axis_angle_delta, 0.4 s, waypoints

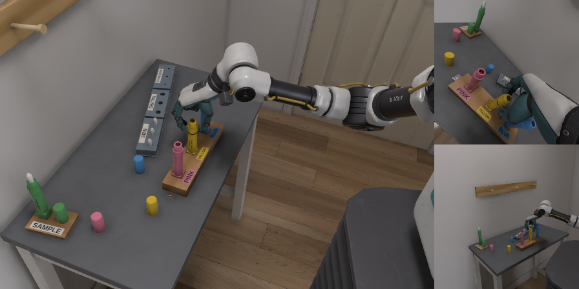R 476 -417 123, -1 -1 -100, 100 -5 -1, 36, tips 15 21 125, 24 73 126, 7 73 126, -10 40 66, -21 39 60. Base. Camera 377 353 833, 3 -71 -71, -99 -10 5

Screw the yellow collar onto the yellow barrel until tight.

position: 0.1 0.0 0.1; rotation: 0.02 0.00 1.00 42.2; gripper: 3.6; thumb: 0.0 0.0 0.0; index: 0.0 0.0 0.0; middle: 0.0 0.0 0.0; ring: 0.0 0.1 -0.1; little: 0.0 0.0 0.0
base: 0.0 0.0 0.0
